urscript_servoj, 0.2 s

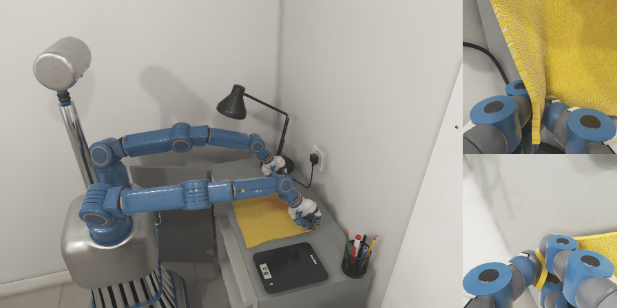R joints 17 71 35 42 -81 46 -125, 775 -286 849, 58 -20 -79, -67 43 -60, 0, tips 0 -8 116, 16 8 120, -18 7 119. L joints -23 80 -37 35 25 40 -5, 764 4 854, 54 -15 -83, -83 11 -55, 0, tips 0 8 116, 18 -7 119, -18 -9 120. Torso joints 90. Camera 274 -1136 1760, 19 82 -53, 97 -24 -4
servoj([0.3041, 1.2408, 0.6145, 0.7400, -1.4113, 0.8095, -2.1883]) # right
rq_move(255) # right
set_thumb([0.000, -0.008, 0.116]) # right
set_index([0.016, 0.008, 0.120]) # right
set_middle([-0.018, 0.007, 0.119]) # right
servoj([-0.3927, 1.3904, -0.6482, 0.6152, 0.4277, 0.7027, -0.0927]) # left
rq_move(255) # left
set_thumb([0.000, 0.008, 0.116]) # left
set_index([0.018, -0.007, 0.119]) # left
set_middle([-0.018, -0.009, 0.120]) # left
set_torso([0.090])

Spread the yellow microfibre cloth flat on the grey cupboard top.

servoj([0.3046, 1.2399, 0.6140, 0.7364, -1.4127, 0.8068, -2.1842]) # right
set_thumb([0.000, 0.002, 0.109]) # right
set_index([0.015, 0.000, 0.116]) # right
set_middle([-0.015, 0.000, 0.116]) # right
servoj([-0.3902, 1.3870, -0.6422, 0.6248, 0.4302, 0.6937, -0.1021]) # left
set_thumb([0.000, -0.002, 0.109]) # left
set_index([0.016, -0.001, 0.116]) # left
set_middle([-0.015, -0.001, 0.115]) # left
